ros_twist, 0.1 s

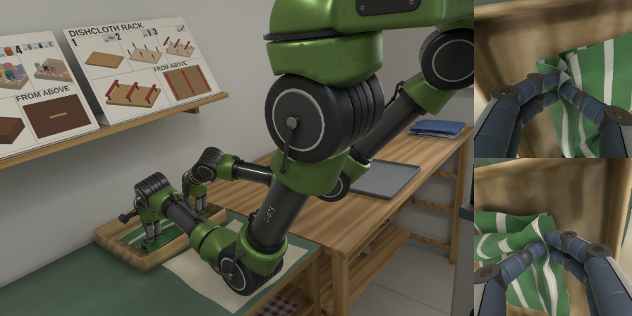R 741 45 53, 24 2 -97, -97 -7 -24, 0, tips 0 -17 144, 12 -1 145, -12 0 145. L 729 216 52, 24 -3 -97, 96 -16 24, 0, tips 0 16 144, 12 -1 145, -12 1 145. Base. Camera -205 624 635, 72 -60 -35, -67 -73 -12

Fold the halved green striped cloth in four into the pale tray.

right_twist: {linear: {x: -0.013, y: -0.005, z: -0.025}, angular: {x: -0.02, y: 0.35, z: -0.01}}
right_gripper: {position: 0.000}
right_thumb: {thumb_x: 0.000, thumb_y: 0.000, thumb_z: 0.000}
right_index: {index_x: 0.000, index_y: 0.000, index_z: 0.000}
right_middle: {middle_x: 0.000, middle_y: 0.000, middle_z: 0.000}
left_twist: {linear: {x: -0.008, y: 0.008, z: -0.024}, angular: {x: 0.07, y: 0.27, z: -0.05}}
left_gripper: {position: 0.000}
left_thumb: {thumb_x: 0.000, thumb_y: 0.000, thumb_z: 0.000}
left_index: {index_x: 0.000, index_y: 0.000, index_z: 0.000}
left_middle: {middle_x: 0.000, middle_y: 0.000, middle_z: 0.000}
cmd_vel: {linear: {x: 0.000, y: 0.000}, angular: {z: 0.00}}
